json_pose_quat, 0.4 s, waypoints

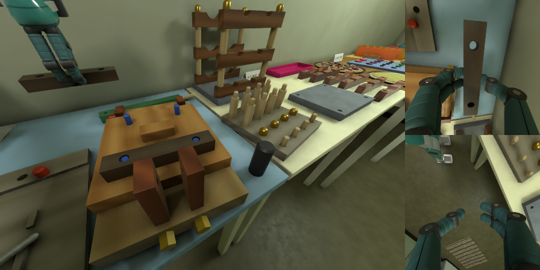R 329 -379 160, 4 0 -100, 100 3 4, 27, tips 0 -22 146, 12 22 147, -12 22 146. L 518 290 151, 15 10 -98, 86 48 18, 23, tips 0 19 143, 12 -21 146, -12 -21 146. Base. Head 0 40. Camera 193 0 243, 77 0 -64, 0 -100 0
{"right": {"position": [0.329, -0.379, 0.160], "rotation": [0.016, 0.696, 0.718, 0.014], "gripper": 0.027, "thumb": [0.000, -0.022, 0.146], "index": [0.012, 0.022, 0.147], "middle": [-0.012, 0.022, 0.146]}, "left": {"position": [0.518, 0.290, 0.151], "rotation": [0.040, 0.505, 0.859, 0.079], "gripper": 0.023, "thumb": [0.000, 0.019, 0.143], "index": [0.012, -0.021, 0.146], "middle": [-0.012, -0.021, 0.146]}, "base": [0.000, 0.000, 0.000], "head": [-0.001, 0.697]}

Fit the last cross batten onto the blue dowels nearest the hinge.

{"right": {"gripper": 0.029, "thumb": [0.000, -0.023, 0.146], "index": [0.012, 0.021, 0.147], "middle": [-0.012, 0.022, 0.147]}, "left": {"position": [0.472, 0.137, 0.149], "rotation": [0.032, 0.552, 0.831, 0.055], "gripper": 0.008, "thumb": [0.000, -0.021, 0.117], "index": [0.012, 0.016, 0.127], "middle": [-0.012, 0.015, 0.127]}, "head": [0.001, 0.697]}
